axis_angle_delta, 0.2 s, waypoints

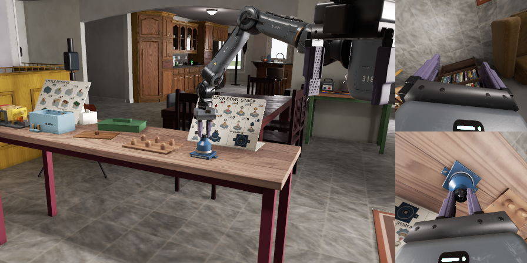R 153 -764 107, 0 0 -100, 95 -31 0, 29. L 623 150 435, 0 0 -100, 0 100 0, 94. Base. Camera 1077 401 487, -59 -77 -24, -80 60 2

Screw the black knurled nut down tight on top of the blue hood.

right rotation: 0.00 0.00 -1.00 23.0; gripper: 2.1
left position: 0.0 0.0 0.0
base: 0.0 0.0 0.0
